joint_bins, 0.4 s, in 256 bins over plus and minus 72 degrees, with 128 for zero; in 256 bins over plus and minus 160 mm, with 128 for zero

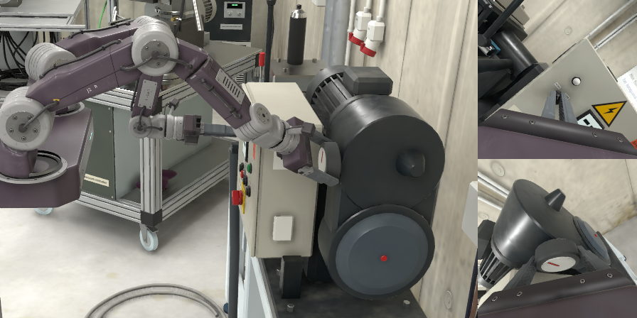R joints -2 54 81 119 24 91, 715 -66 1181, 77 39 -52, 0 -80 -60, 91. L joints 32 73 122 146 99 29, 534 316 1111, 100 -2 -7, 2 -79 61, 10. Torso joints 864. Camera 319 -1515 1807, 12 91 -39, 99 -11 4

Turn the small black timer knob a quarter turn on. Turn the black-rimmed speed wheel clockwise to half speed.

135 137 126 131 154 142 187 128 128 128 128 128 100 0 128
